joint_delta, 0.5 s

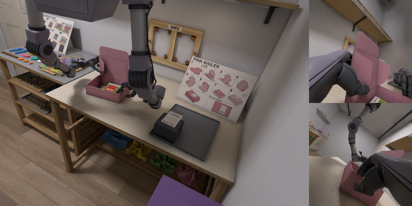R joints -16 11 61 -84 85 45, 216 -105 71, 6 68 -73, 5 73 68, 26, tips 15 27 124, 22 67 125, 5 69 125, -11 40 66, -27 38 60. L joints -6 7 54 -66 80 90, 333 95 144, -7 -92 -38, -72 31 -62, 40, tips 16 -13 124, 23 -79 125, 5 -58 126, -11 -40 66, -27 -38 59. Torso joints 727. Base. Camera -660 -503 676, 80 19 -56, 30 -95 12

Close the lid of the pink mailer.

R501499496492491502485t500500500i500500500m500483495r500500501l500500501 L497502496503504494460t500476496i499516497m500519492r500500495l500500495
